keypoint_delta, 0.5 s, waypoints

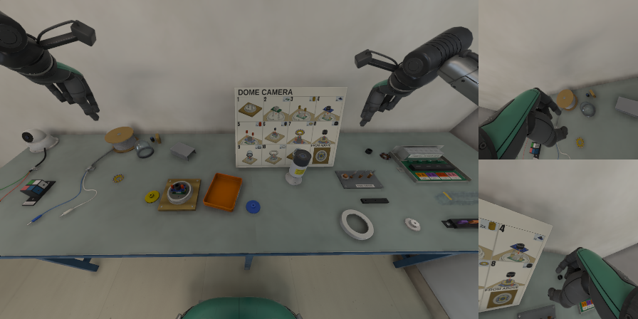R 387 276 430, 0 100 1, 49 -1 87, 20, tips 14 23 125, 15 70 126, 6 44 74, -10 41 66, -21 39 59. L -383 223 379, 0 100 0, 49 0 -87, 14, tips 15 -26 125, 15 -67 126, 6 -43 75, -10 -40 66, -22 -39 60. Base. Head 0 32. Camera 1178, 0 74 68, 100 0 0

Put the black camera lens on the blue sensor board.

R500500500501500503497500496t500500500i500500500m500500499r500500500l499500499 L499500500508501486493500514t500515501i501483501m498495519r500500500l500500500 B500500500
